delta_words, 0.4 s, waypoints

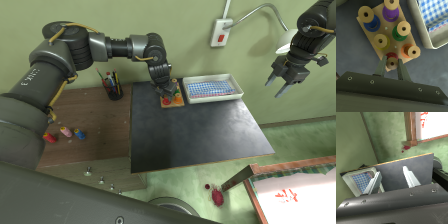R 437 403 440, 0 100 0, 14 0 -99, 60. L -6 518 505, 14 97 22, 85 0 -53, 29. Base. Camera 564, 0 78 62, 100 0 0

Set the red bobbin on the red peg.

R right 0 L down 2 tipaway 0 open 14 B500500500
